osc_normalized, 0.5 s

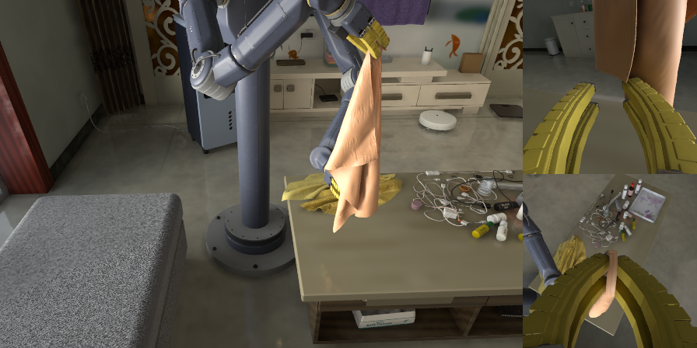R 681 -94 1198, 13 76 -64, 98 -18 0, 0. L 672 -49 716, 97 -24 -9, -24 -97 0, 33. Camera 1270 -849 1455, -68 48 -56, 58 82 -1

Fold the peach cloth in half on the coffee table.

[0.000, 0.000, 0.000, 0.000, 0.000, 0.000, 1.00, 0.000, 0.000, 0.000, 0.000, 0.000, 0.000, 0.42]
